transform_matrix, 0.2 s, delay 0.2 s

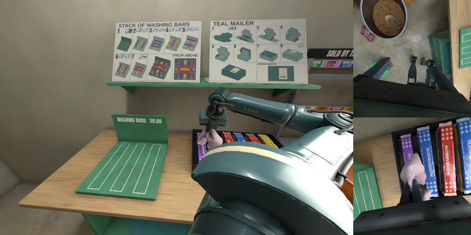R 235 -566 188, 19 -28 -94, -85 -52 -2, 4. L 423 228 361, 0 0 -100, 0 -100 0, 110. Base. Head -55 26. Camera 82 -75 508, 52 -74 -44, -82 -57 0
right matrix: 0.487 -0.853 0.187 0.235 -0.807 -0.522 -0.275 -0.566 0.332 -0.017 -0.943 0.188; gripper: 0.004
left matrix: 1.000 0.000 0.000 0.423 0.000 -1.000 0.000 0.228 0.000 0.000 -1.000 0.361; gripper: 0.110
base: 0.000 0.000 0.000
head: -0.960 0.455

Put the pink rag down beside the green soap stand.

right matrix: 0.641 -0.704 0.306 0.318 -0.664 -0.709 -0.239 -0.498 0.385 -0.050 -0.921 0.186; gripper: 0.000
